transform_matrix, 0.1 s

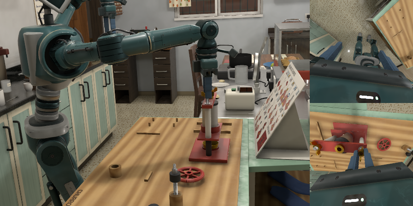R 453 -540 1124, 0 0 -100, -29 -96 -1, 17. L 316 157 1295, 0 0 -100, 0 -100 0, 110. Base. Camera -119 -1615 1442, 33 91 -27, 93 -35 -6
right matrix: 0.956 -0.293 0.004 0.453 -0.293 -0.956 0.004 -0.540 0.003 -0.005 -1.000 1.124; gripper: 0.017
left matrix: 1.000 0.002 0.000 0.316 0.002 -1.000 -0.002 0.157 0.000 0.002 -1.000 1.295; gripper: 0.110
base: 0.000 0.000 0.000

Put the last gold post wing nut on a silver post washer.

right matrix: 0.956 -0.294 0.006 0.453 -0.294 -0.956 0.004 -0.541 0.004 -0.006 -1.000 1.121; gripper: 0.009
left matrix: 1.000 0.002 0.000 0.316 0.002 -1.000 -0.002 0.157 0.000 0.002 -1.000 1.294
